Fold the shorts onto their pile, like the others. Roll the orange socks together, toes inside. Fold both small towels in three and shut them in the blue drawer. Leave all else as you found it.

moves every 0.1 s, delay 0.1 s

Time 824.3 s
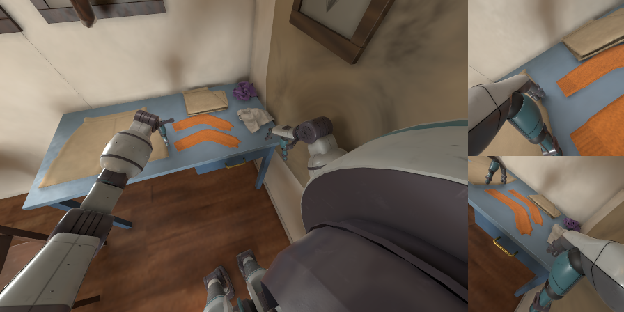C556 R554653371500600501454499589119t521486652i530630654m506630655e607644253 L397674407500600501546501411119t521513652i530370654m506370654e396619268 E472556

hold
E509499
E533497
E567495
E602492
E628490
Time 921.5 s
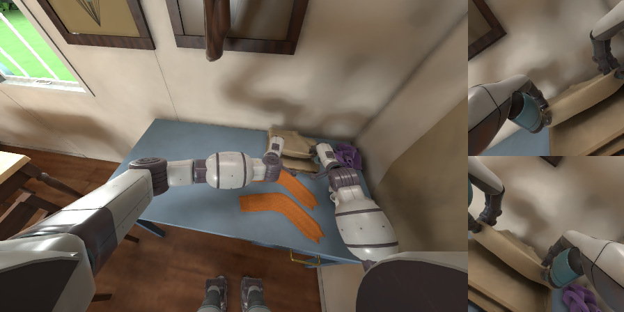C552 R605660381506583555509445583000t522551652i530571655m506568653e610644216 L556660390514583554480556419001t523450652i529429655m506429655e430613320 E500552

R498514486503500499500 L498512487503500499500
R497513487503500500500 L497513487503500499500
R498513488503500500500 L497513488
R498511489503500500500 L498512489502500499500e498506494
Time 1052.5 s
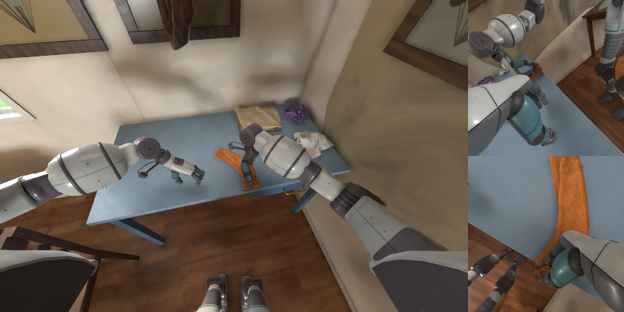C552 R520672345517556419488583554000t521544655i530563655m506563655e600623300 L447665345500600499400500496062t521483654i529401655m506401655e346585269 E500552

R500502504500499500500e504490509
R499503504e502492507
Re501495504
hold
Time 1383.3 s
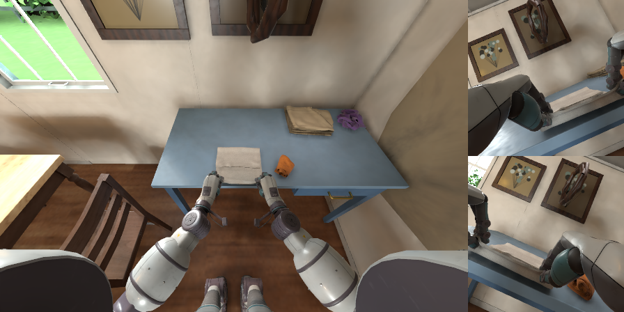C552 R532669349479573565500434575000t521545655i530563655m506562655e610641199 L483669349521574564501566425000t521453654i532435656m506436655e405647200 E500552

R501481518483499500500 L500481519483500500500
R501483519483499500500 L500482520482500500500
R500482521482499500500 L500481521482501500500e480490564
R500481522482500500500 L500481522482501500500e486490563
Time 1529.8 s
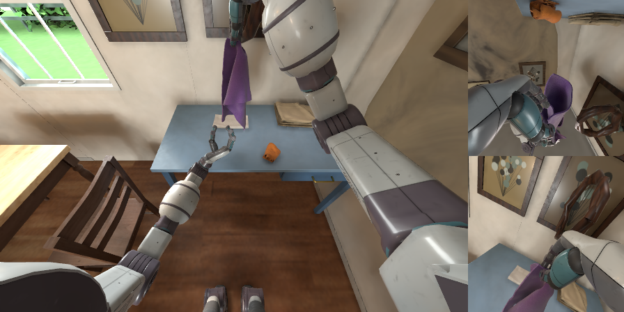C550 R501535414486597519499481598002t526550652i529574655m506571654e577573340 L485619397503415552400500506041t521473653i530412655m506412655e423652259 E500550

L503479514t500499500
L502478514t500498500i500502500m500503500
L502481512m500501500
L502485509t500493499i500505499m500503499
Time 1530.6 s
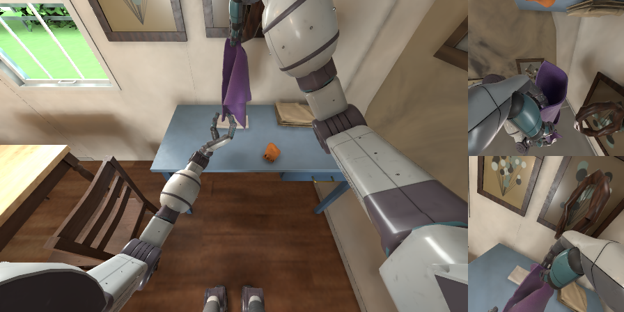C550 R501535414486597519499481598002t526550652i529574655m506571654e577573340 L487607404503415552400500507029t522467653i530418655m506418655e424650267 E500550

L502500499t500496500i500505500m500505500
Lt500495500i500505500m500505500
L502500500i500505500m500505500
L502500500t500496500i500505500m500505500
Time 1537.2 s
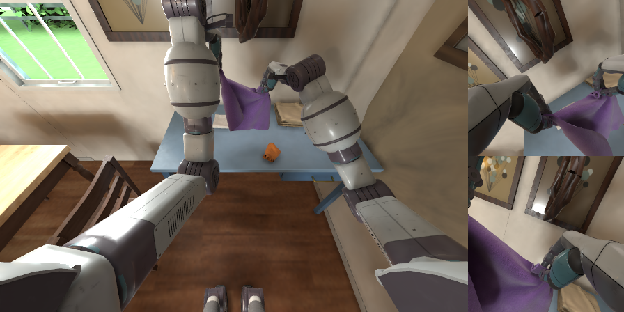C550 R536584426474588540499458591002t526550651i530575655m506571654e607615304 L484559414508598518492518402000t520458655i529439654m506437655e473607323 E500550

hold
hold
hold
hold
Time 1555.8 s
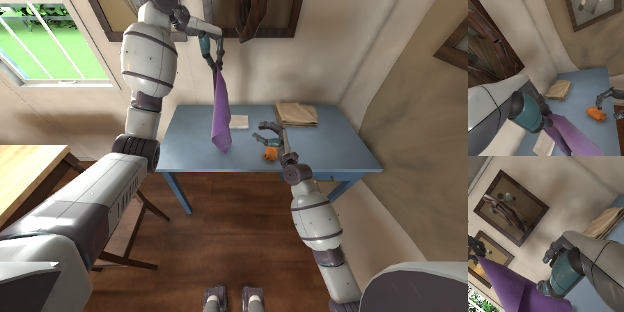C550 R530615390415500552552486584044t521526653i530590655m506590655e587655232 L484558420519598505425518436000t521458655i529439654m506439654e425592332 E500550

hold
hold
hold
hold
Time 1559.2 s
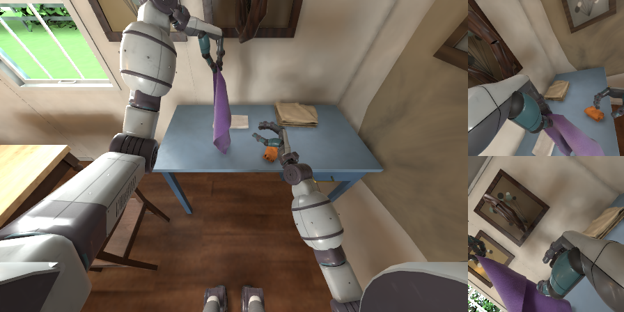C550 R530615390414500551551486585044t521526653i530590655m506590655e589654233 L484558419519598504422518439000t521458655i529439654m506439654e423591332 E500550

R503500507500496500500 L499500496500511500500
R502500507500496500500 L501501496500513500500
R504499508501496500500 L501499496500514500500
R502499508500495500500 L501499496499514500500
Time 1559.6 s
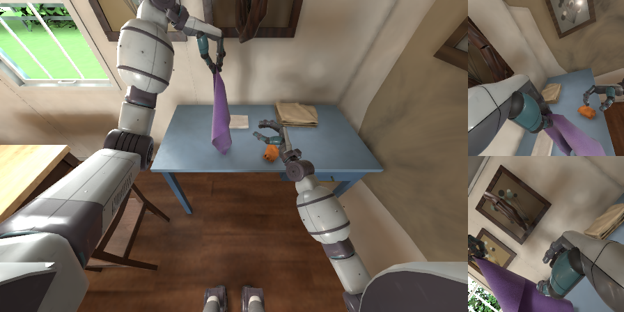C550 R531615392412500547547486587044t521526653i530590655m506590655e599650238 L484558417519598501414517452000t521458655i529439654m506439654e421588333 E500550

R503499509500495500500 L499501495499514500500e494488503
R503500509500495500500 L500500495500515499500e487484503
R503499509500495499500 L498499495500516500500e484481503
R503499509500495499500 L499500495499516500500e487481504
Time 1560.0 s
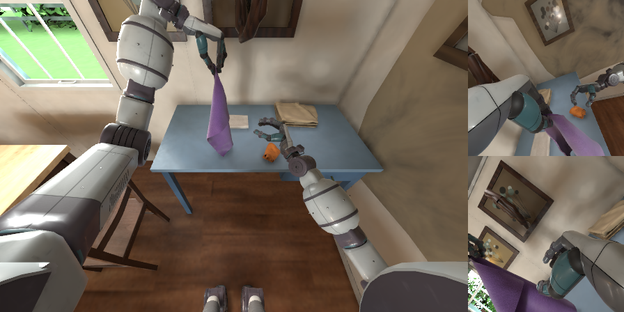C550 R531615395409499542542486590044t521526653i530590655m506590655e613642246 L484558415519598497407517467000t521458655i529439654m506440654e419583335 E500550

R502499509500495500500 L500501495499515500500e489481504
R503500509500495500500 L501500496499515499500e491481504
R503499509500495500500 L500499496500515499500e492480504
R504500508499496499500 L499500495500515500500e493480504
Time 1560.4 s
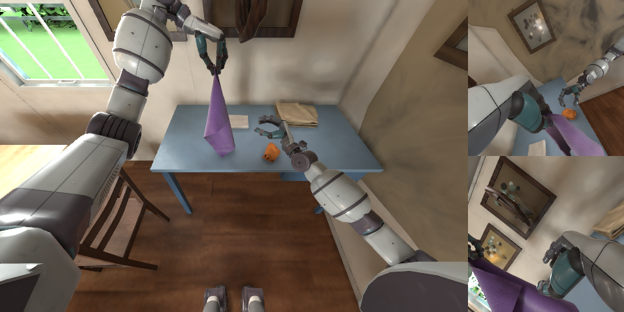C550 R532614399406499535534485593044t521526653i530590655m506590655e629628257 L485558413518598493402517491000t521458655i529439654m506440654e414575336 E500550

R503499508499496500500 L499500495500514500500e494480504
R503499507500496500500 L500499496499513500500e495480503
R504499508500496499500 L500500496499511500500e495481503
R503501507500496499500 L501500497500511500500e496482503
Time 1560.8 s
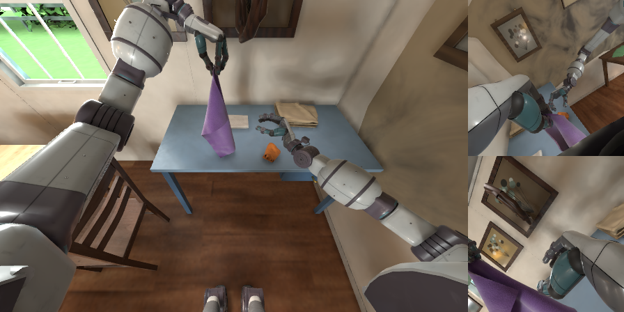C550 R533614402404499530529486594044t521526653i530590655m506590655e641612268 L484558411516598490402517510000t522458655i529439654m506440654e412567338 E500550

R502499506500497500500 L500500497500510500500e498485502
R501499504500497500500 L500499497500508500500
Le500493501
L500499499500502500500
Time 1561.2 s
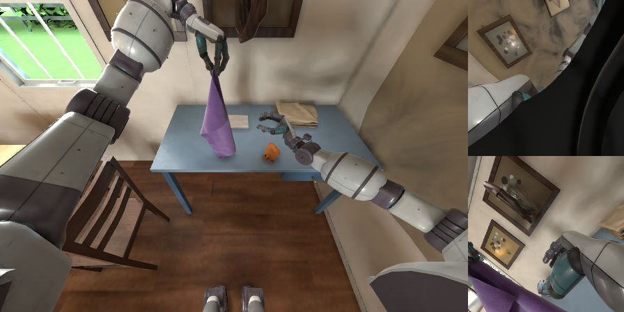C550 R534614404403499525525486596044t521526653i530590655m506590655e644602275 L484559410514598487404517524000t522458655i529439654m506440654e411561339 E500550

R500500500
hold
hold
hold
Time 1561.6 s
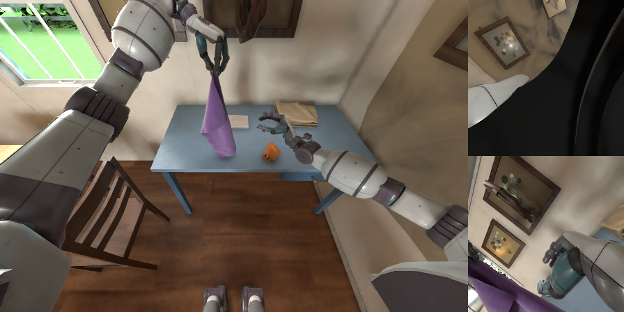C550 R534614405403500525524486596044t521526653i530590655m506590655e645601276 L484559410514598487405517525000t522458655i529439654m506440654e411560339 E500550

hold
hold
hold
hold
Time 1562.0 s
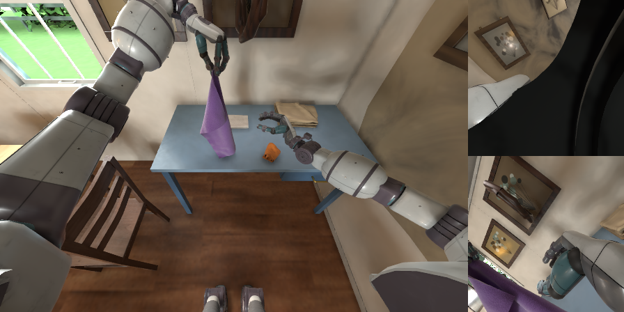C550 R534614405403500525524486596044t521526653i530590655m506590655e645601276 L484558409514598487405517525000t522458655i529439654m506440654e411560339 E500550

hold
hold
hold
hold
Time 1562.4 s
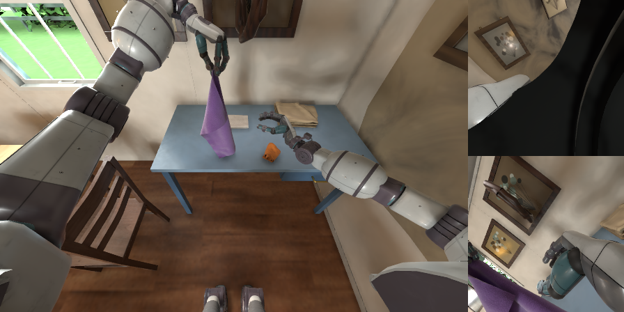C550 R534614405403500525524486596044t521526653i530590655m506590655e645601276 L484558410514598487405517525000t522458655i529439654m506440654e411560339 E500550

hold
hold
hold
hold
hold
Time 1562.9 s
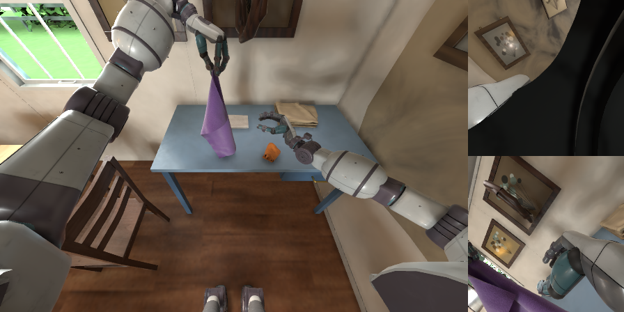C550 R534614405403500525524486596044t521526653i530590655m506590655e645601276 L484558410514598487405517525000t522458655i529439654m506440654e411560339 E500550

hold
hold
hold
hold
hold
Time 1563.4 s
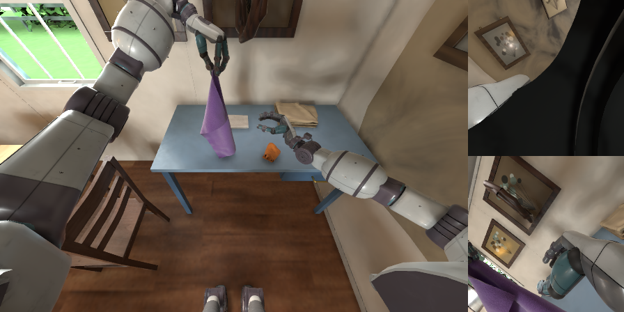C550 R534614405403500525524486596044t521526653i530590655m506590655e645601276 L484558410514598487405517525000t522458655i529439654m506440654e411560339 E500550

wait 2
R497500498499499502500 L500498499500501500500
R493501496499497505500 L500496499500503500500e498492501
R490501495499496507500 L500494498500505500500e498487502
R490501495499495508500i500499500 L500494498500505500500e498486502
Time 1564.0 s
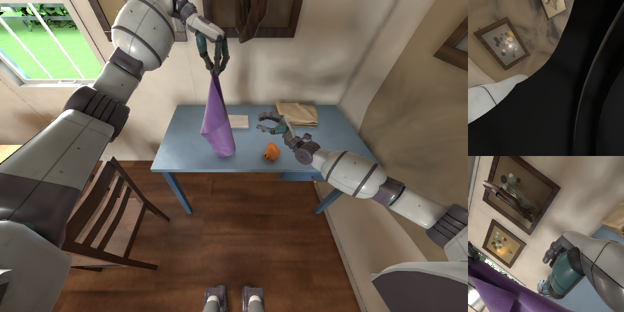C550 R534614404403498524524487596044t521526653i530590655m506590655e645600277 L484558409514598487405517526000t522458655i529439654m506440654e411559339 E500550

R488501494499494510500 L500493497500506500500e500487502
R487501493499494511500 L500492497500506500500e501487502
R485502492498494511500 L500492496499507499500e503487502
R485501493498493511500m500499500 L501491496499507500500e503486502
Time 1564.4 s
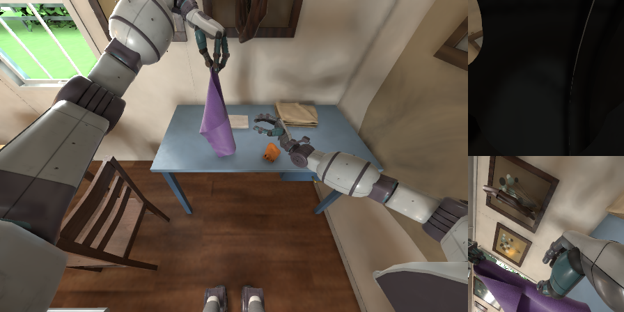C550 R528614401402484516517491598043t521526653i530590655m506590655e643599281 L484555408513598486408517534000t522458655i529439654m506440654e411554340 E500550

R484501492498493512500 L500490496500507500500e504485502
R483503492498493512500 L500491497500507500500e504486503
R483502491498493513500 L500491497500508500500e504485502
R483502492499492513500t501501500i500499500 L500491496500508500500e505485503
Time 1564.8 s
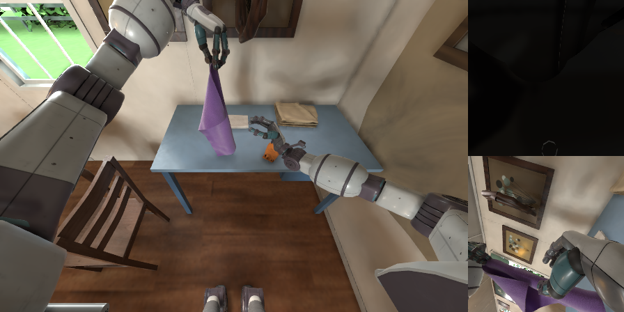C550 R522614397405469507509496600043t521526653i530589655m506589655e639601285 L484551406512598484412518543000t522458655i529439654m506440654e412548341 E500550

R482501491499492513500 L501490496500508500500e505485502
R483501492499493513500 L501489496500508500500e506485502
R483502491498493512500 L501491496500508500500e506485502
R484503492498493512500t500501500 L501492496500507500500e505487502
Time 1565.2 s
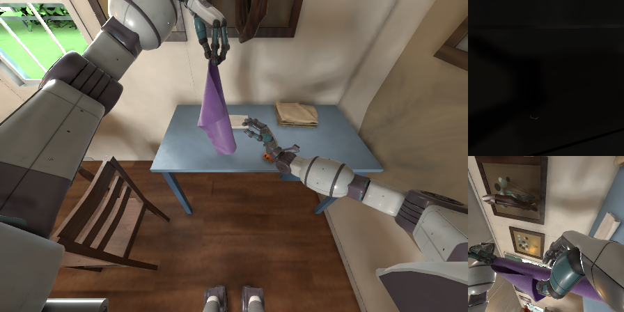C550 R516613394411455499500498600042t521527653i530589655m506589655e633605290 L485548405510598483416518552000t522458655i529439654m506441654e414542342 E500550

R484500492498493512500 L500491496500507501500e505486501
R484502492498494511500 L500492497500506501500e505487501
R485502493499494510500 L500493497500506500500e503485500
R487500494499495509500 L500492497500506500500e501482499
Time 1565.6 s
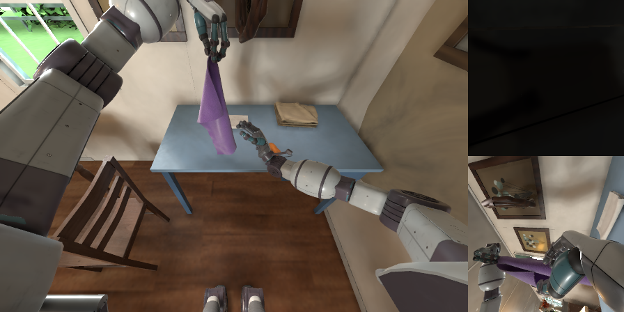C550 R510614390421439492489501599041t522527653i530589655m506589655e626610293 L485545403508598482422517560000t522458655i529439654m506441654e416537342 E500550

R489500495499495508500 L500493498500505500500e500482499
R490501494499496507500 L500496498500503500500e500486499
L500497499500502500500e500491499
hold
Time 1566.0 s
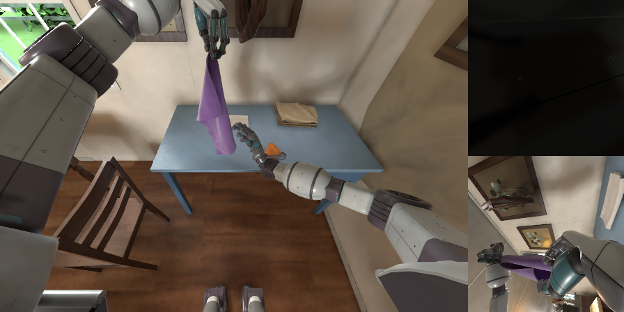C550 R505614387429430488482500598041t522527653i530589655m506589655e620613295 L485542402507598482427518566000t522458655i529439654m506441654e416531342 E500550

hold
R500502500
L500499500
hold
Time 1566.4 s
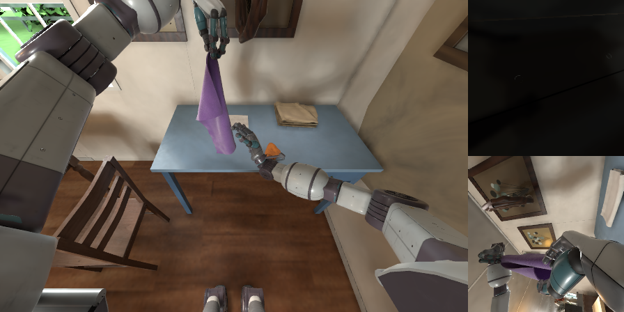C550 R505614387430430487482500598041t522527653i530589655m506589655e619614295 L485542402507598482427518566000t522458655i529439654m506441654e416530342 E500550

hold
L500501499
hold
hold
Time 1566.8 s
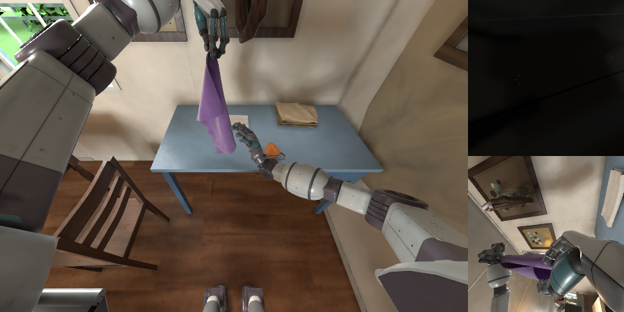C550 R505614387430430487482500598041t522527653i530589655m506589655e620614295 L485542402507598482427517566000t522458655i529439654m506441654e416530342 E500550

hold
hold
hold
hold
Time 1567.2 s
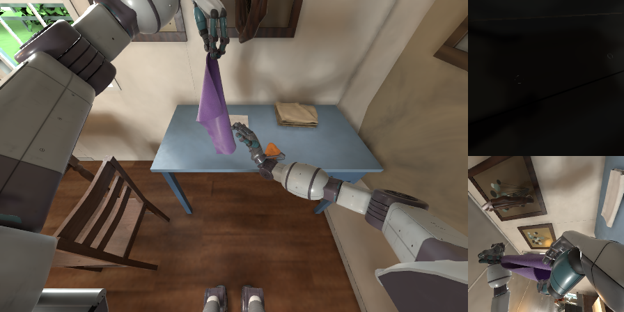C550 R505614387430430487482500598041t522527653i530589655m506589655e620613295 L485542402507598482427517566000t522458655i529439654m506441654e416530342 E500550

hold
hold
hold
hold
hold
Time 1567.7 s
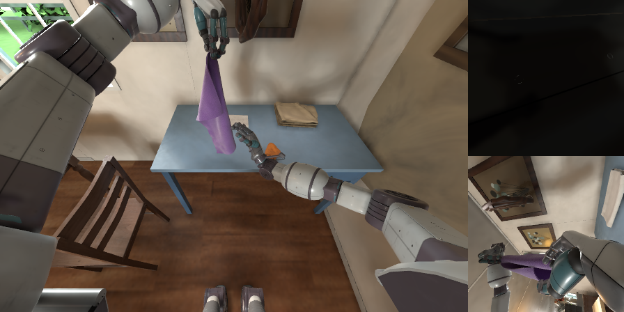C550 R505614387430430487482500598041t522527653i530589655m506589655e620613295 L485542402507598482427517566000t522458655i529439654m506441654e416530342 E500550

hold
R490497498
R481493497500499501500
R476490496
R479490498
R480490498e493501505
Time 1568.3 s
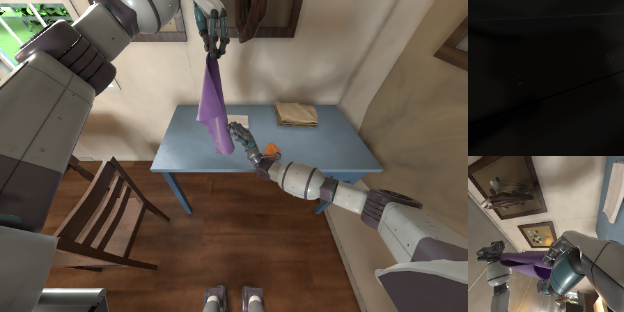C550 R499612386431429487481500598041t522527653i530589655m506589655e617615296 L485542402507598482427517566000t522458655i529439654m506441654e416530342 E500550

R482490498
R485490498
R486490499
R487488499
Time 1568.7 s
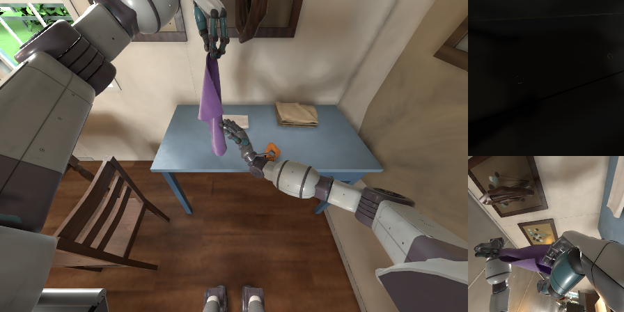C550 R492608385431429487481500598041t522527653i530589655m506589655e614616298 L485542402507598482427517566000t522458655i529439654m506441654e416530342 E500550

R488487500
R489488500
R491488500
R493489500
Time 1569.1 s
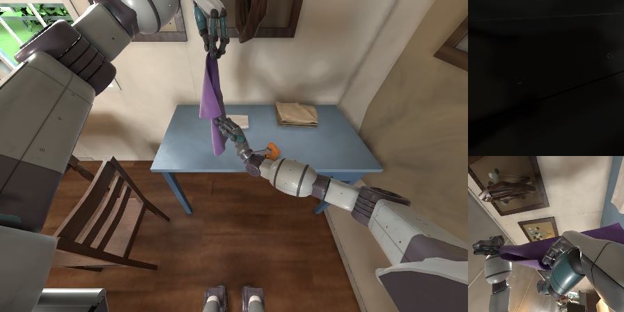C550 R487603385431429487481500598041t522527653i530589655m506589655e612616299 L485542402507598482427517566000t522458655i529439654m506441654e416530342 E500550

R496490501
R498492499
R499493497
R500495494
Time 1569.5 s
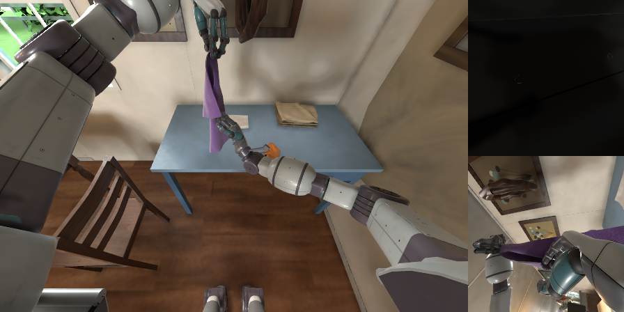C550 R485599385431429487481500598041t522527653i530589655m506589655e612616300 L485542402507598482427517566000t522458655i529439654m506441654e416530342 E500550

R501495491
R502497489
R502497489
R501498492
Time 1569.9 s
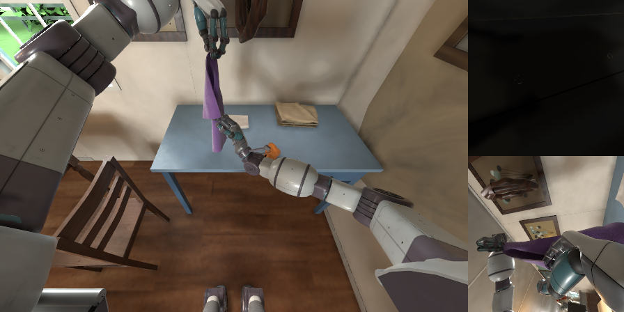C550 R485597383431429487481500598041t522527653i530589655m506589655e614616298 L485542402507598482427518566000t522458655i529439654m506441654e416530342 E500550

hold
hold
hold
hold
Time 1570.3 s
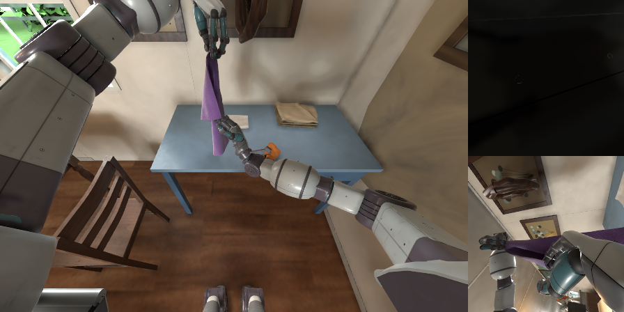C550 R485596380431429487481500598041t522527653i530589655m506589655e614616297 L485542402507598482427517566000t522458655i529439654m506441654e416530342 E500550

hold
R500500500
hold
hold
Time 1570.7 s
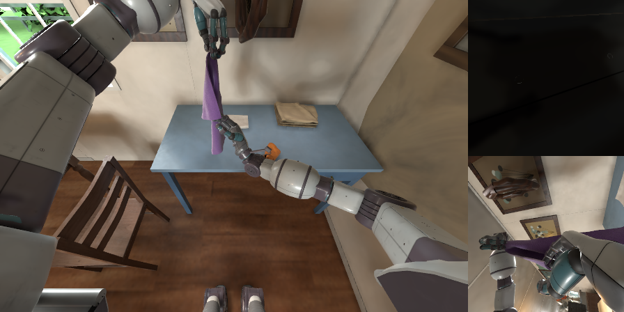C550 R485596380431429487481500598041t522527653i530589655m506589655e614616297 L485542402507598482427517566000t522458655i529439654m506441654e416530342 E500550

hold
hold
hold
hold
